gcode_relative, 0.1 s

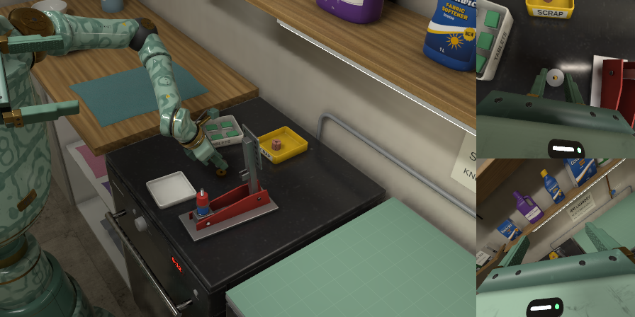R 427 -109 608, 73 68 -8, 62 -70 -37, 110. L 452 408 58, 41 41 -81, 69 -72 -2, 33. Base. Camera 878 -618 973, -26 73 -63, 94 35 1

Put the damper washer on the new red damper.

T2 G91 G1 X0.3 Y-11.2 Z15.2 A-0.1 B-0.1 C-2.1 S23.0
